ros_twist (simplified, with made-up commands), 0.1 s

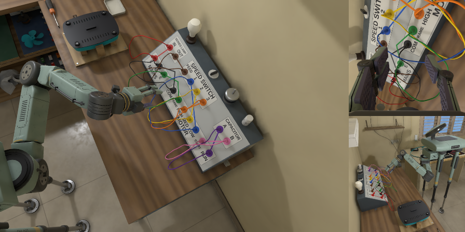R 720 73 201, 76 13 -64, -58 -31 -75, 60. Base. Camera 531 -303 1008, 26 31 -91, 88 -46 10

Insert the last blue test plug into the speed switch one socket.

twist: {linear: {x: -0.040, y: -0.013, z: -0.006}, angular: {x: -0.93, y: 0.01, z: 0.70}}
gripper: {position: 0.059}
cmd_vel: {linear: {x: 0.000, y: 0.000}, angular: {z: 0.00}}
